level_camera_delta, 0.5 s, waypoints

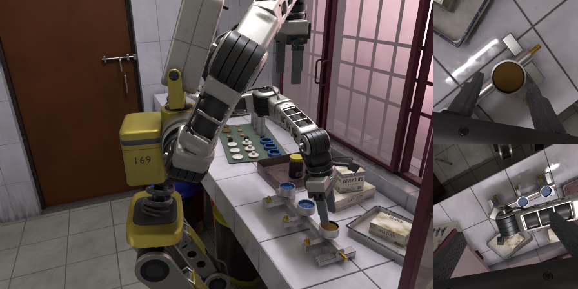R 162 182 832, 0 100 0, -12 0 99, 110. L 283 564 804, 21 97 -13, -53 0 -85, 57. Base. Camera 1506, -1 40 92, 100 4 0

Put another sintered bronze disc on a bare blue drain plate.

R500500500 L451486676500473501500 B500500500
